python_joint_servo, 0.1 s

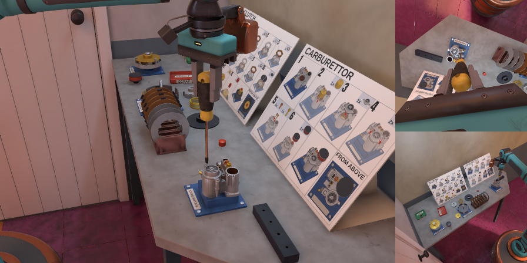R joints 13 5 81 0 93 -47, 694 -141 263, 1 0 -100, -57 82 -1, 33. Camera 527 -830 581, 18 85 -50, 98 -21 0
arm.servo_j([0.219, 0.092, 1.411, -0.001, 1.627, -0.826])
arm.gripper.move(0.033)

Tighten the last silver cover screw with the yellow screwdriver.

arm.servo_j([0.223, 0.091, 1.413, 0.004, 1.628, -1.432])
arm.gripper.move(0.023)
